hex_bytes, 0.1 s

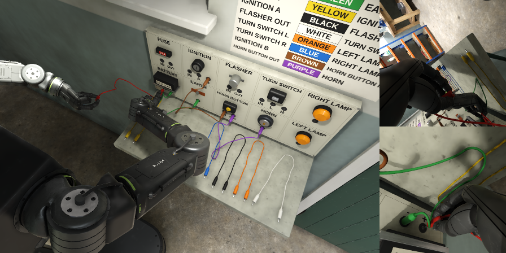R -132 791 666, 38 8 92, -33 94 6, 0, tips 12 33 105, 22 49 107, 6 43 105, -9 36 47, -18 35 43. L -350 708 572, 81 40 42, -32 -30 90, 7, tips 13 -28 105, 20 -47 105, 5 -48 105, -8 -36 47, -19 -36 42. Base. Camera 868, -1 84 54, 100 1 0

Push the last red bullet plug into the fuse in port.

8017FD8127F7816809FFF800800800800800800800800800800800800800800800800800800800800800FFF800800800800800800800800800800800800800800800800800800
